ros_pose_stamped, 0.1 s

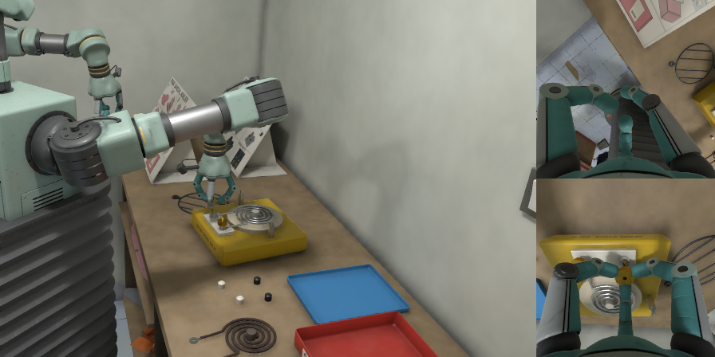R 480 -206 105, 0 0 -100, 89 45 0, 21, tips 0 -19 132, 16 9 131, -15 8 132. L 536 217 238, 26 0 -97, 68 -71 18, 10, tips 0 -1 147, 16 -9 108, -17 -9 108. Base. Camera -585 -945 756, 81 44 -40, 50 -86 8
right_pose: {position: {x: 0.4802, y: -0.2057, z: 0.1051}, orientation: {x: -0.523, y: -0.852, z: 0.002, w: 0.000}}
right_gripper: {position: 0.0205}
right_thumb: {thumb_x: 0.0000, thumb_y: -0.0191, thumb_z: 0.1316}
right_index: {index_x: 0.0161, index_y: 0.0085, index_z: 0.1313}
right_middle: {middle_x: -0.0153, middle_y: 0.0084, middle_z: 0.1317}
left_pose: {position: {x: 0.5362, y: 0.2168, z: 0.2383}, orientation: {x: 0.916, y: 0.380, z: 0.118, w: 0.051}}
left_gripper: {position: 0.0097}
left_thumb: {thumb_x: 0.0000, thumb_y: -0.0005, thumb_z: 0.1467}
left_index: {index_x: 0.0163, index_y: -0.0095, index_z: 0.1085}
left_middle: {middle_x: -0.0168, middle_y: -0.0094, middle_z: 0.1079}
base: {forward: 0.0000, left: 0.0000, turn_left: 0.000}

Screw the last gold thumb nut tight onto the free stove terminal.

right_pose: {position: {x: 0.4795, y: -0.2058, z: 0.0993}, orientation: {x: -0.523, y: -0.852, z: 0.002, w: 0.000}}
right_gripper: {position: 0.0058}
right_thumb: {thumb_x: 0.0000, thumb_y: -0.0132, thumb_z: 0.1282}
right_index: {index_x: 0.0080, index_y: 0.0029, index_z: 0.1254}
right_middle: {middle_x: -0.0072, middle_y: 0.0027, middle_z: 0.1258}
left_pose: {position: {x: 0.5358, y: 0.2168, z: 0.2384}, orientation: {x: 0.916, y: 0.380, z: 0.119, w: 0.050}}
left_thumb: {thumb_x: 0.0000, thumb_y: -0.0006, thumb_z: 0.1465}
left_index: {index_x: 0.0162, index_y: -0.0095, index_z: 0.1088}
left_middle: {middle_x: -0.0169, middle_y: -0.0094, middle_z: 0.1078}
